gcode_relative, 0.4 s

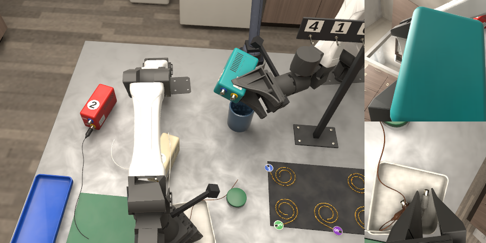R 539 -227 24, 13 35 -93, 83 48 30, 24. L 246 -115 203, 39 -92 10, -23 -20 -95, 50. Camera 785 -270 850, -57 3 -82, 7 100 -1

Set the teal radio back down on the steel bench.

T1 G91 G1 X-3.2 Y0.2 Z2.5 A0.0 B0.9 C0.0 S23.6
T2 G91 G1 X0.0 Y0.0 Z0.0 A0.0 B0.0 C0.0 S39.6
